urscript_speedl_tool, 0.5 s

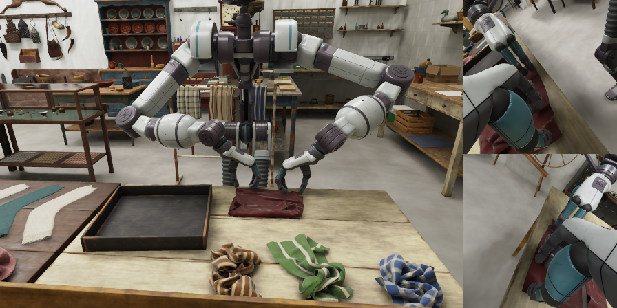R 43 569 1136, 2 100 0, 99 -2 -14, 40, tips 21 27 153, 30 88 155, 6 88 154. L 235 570 1090, -2 100 0, 98 2 -20, 41, tips 22 -27 153, 30 -88 155, 6 -88 155. Base. Camera 1402, -1 36 93, 100 2 0

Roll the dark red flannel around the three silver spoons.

speedl(in_tool([0.000, -0.001, 0.023, 0.00, 0.00, 0.00]), a=5) # right
rq_move(168) # right
set_thumb([0.000, 0.000, 0.000]) # right
set_index([0.000, 0.000, 0.000]) # right
set_middle([0.000, 0.000, 0.000]) # right
speedl(in_tool([0.000, -0.001, 0.025, 0.00, 0.00, 0.00]), a=5) # left
rq_move(167) # left
set_thumb([0.000, 0.000, 0.000]) # left
set_index([0.000, 0.000, 0.000]) # left
set_middle([0.000, 0.000, 0.000]) # left
set_base([0.000, 0.000, 0.000])
